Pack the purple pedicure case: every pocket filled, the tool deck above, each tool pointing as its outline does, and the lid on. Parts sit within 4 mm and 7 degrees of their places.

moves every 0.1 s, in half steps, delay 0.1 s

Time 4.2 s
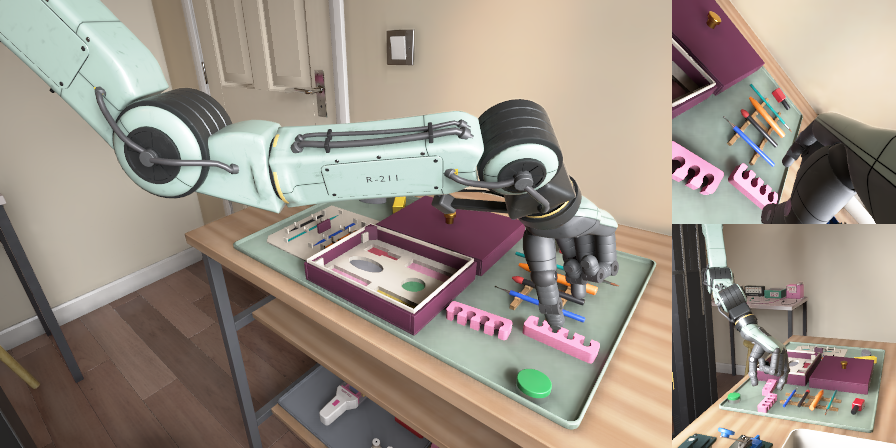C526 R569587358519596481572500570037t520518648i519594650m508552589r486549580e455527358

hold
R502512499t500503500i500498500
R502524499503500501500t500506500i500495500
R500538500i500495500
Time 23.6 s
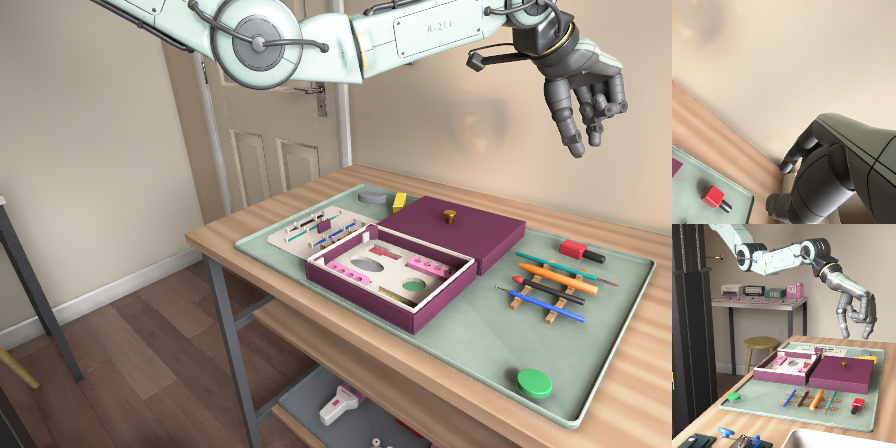C526 R598550411527594480580490559018t519530649i520582650m508552590r486548580e476505384

R522494505496502500500
R511498504
hold
hold
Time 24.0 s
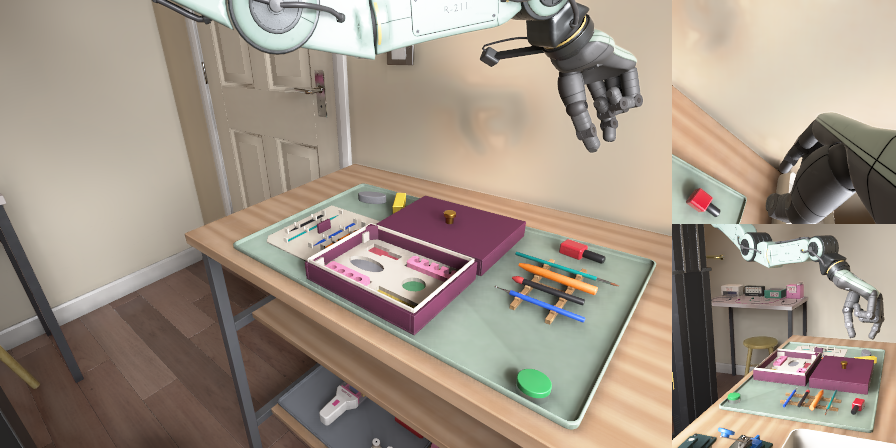C526 R602549412526594477581491558018t519530649i520582650m508552590r486548580e481496386

hold
R498504501
R500514500e497518499
R500526500e500530500
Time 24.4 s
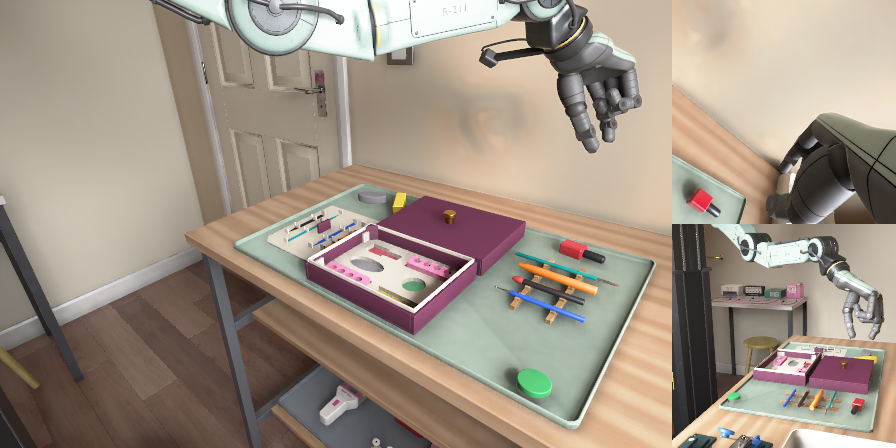C526 R602550412527594477581491558018t519530649i520582650m508552590r486548580e481496386

R500538500e500540500
R501546502e500544500
R500556500e500546500
R500552500e500544500
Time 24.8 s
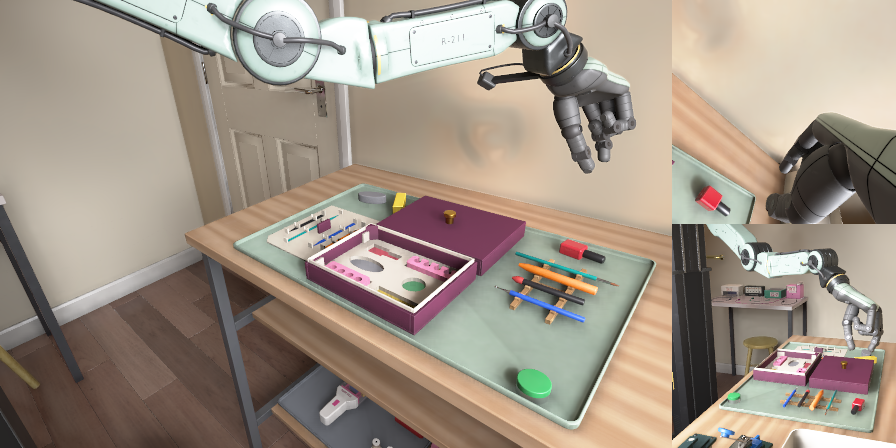C526 R602559412527594477581491558018t519530649i520582650m508552590r487548580e481504386

R500546500e499544498
R500540500e497546499
R500542500e497546499
R500544500e500544500
